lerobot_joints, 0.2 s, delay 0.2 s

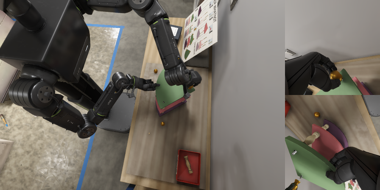R joints 7 15 -49 124 -16 -71 -137, 461 -5 236, 97 25 3, 1 9 -100, 7, tips 14 31 103, 20 50 105, 5 52 105, -9 36 47, -18 35 43. L joints 100 -2 -120 67 75 -76 109, 617 -5 283, 0 0 -100, -82 -58 0, 20, tips 13 -23 104, 20 -56 106, 5 -56 104, -9 -36 47, -18 -35 43. Torso joints 926. Base. Camera 491 -308 941, -14 32 -94, 98 17 -8
{"right_j1.pos": 7.0, "right_j2.pos": 15.3, "right_j3.pos": -49.4, "right_j4.pos": 123.7, "right_j5.pos": -16.5, "right_j6.pos": -71.0, "right_j7.pos": -137.2, "right_grip.pos": 9, "right_thumb_x.pos": 13.8, "right_thumb_y.pos": 31.1, "right_thumb_z.pos": 103.5, "right_index_x.pos": 20.1, "right_index_y.pos": 50.3, "right_index_z.pos": 104.6, "right_middle_x.pos": 4.5, "right_middle_y.pos": 51.5, "right_middle_z.pos": 104.8, "right_ring_x.pos": -8.6, "right_ring_y.pos": 36.1, "right_ring_z.pos": 47.0, "right_little_x.pos": -18.1, "right_little_y.pos": 35.1, "right_little_z.pos": 42.8, "left_j1.pos": 100.1, "left_j2.pos": -1.7, "left_j3.pos": -120.2, "left_j4.pos": 67.2, "left_j5.pos": 74.6, "left_j6.pos": -75.7, "left_j7.pos": 109.2, "left_grip.pos": 25, "left_thumb_x.pos": 12.8, "left_thumb_y.pos": -23.3, "left_thumb_z.pos": 104.3, "left_index_x.pos": 19.6, "left_index_y.pos": -55.6, "left_index_z.pos": 105.5, "left_middle_x.pos": 5.4, "left_middle_y.pos": -56.2, "left_middle_z.pos": 104.4, "left_ring_x.pos": -8.6, "left_ring_y.pos": -36.3, "left_ring_z.pos": 46.7, "left_little_x.pos": -18.2, "left_little_y.pos": -35.1, "left_little_z.pos": 42.7, "t1.pos": 925.5, "forward.pos": 0.0, "left.pos": 0.0, "turn_left.pos": 0.0}

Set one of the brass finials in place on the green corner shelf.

{"right_j1.pos": 7.0, "right_j2.pos": 15.3, "right_j3.pos": -49.4, "right_j4.pos": 123.7, "right_j5.pos": -16.4, "right_j6.pos": -70.9, "right_j7.pos": -137.2, "right_grip.pos": 0, "right_thumb_x.pos": 18.1, "right_thumb_y.pos": 47.2, "right_thumb_z.pos": 97.1, "right_index_x.pos": 18.7, "right_index_y.pos": 42.2, "right_index_z.pos": 101.6, "right_middle_x.pos": 4.4, "right_middle_y.pos": 43.3, "right_middle_z.pos": 100.8, "right_ring_x.pos": -8.9, "right_ring_y.pos": 35.6, "right_ring_z.pos": 46.6, "right_little_x.pos": -17.7, "right_little_y.pos": 35.0, "right_little_z.pos": 42.8, "left_j1.pos": 99.8, "left_j2.pos": -1.5, "left_j3.pos": -120.4, "left_j4.pos": 67.6, "left_j5.pos": 73.9, "left_j6.pos": -75.3, "left_j7.pos": 109.7, "left_grip.pos": 6, "left_thumb_x.pos": 13.8, "left_thumb_y.pos": -33.2, "left_thumb_z.pos": 101.8, "left_index_x.pos": 18.8, "left_index_y.pos": -50.0, "left_index_z.pos": 104.1, "left_middle_x.pos": 5.4, "left_middle_y.pos": -52.3, "left_middle_z.pos": 102.9, "left_ring_x.pos": -8.9, "left_ring_y.pos": -35.7, "left_ring_z.pos": 47.2, "left_little_x.pos": -17.8, "left_little_y.pos": -34.3, "left_little_z.pos": 43.3, "t1.pos": 925.6, "forward.pos": 0.0, "left.pos": 0.0, "turn_left.pos": 0.0}
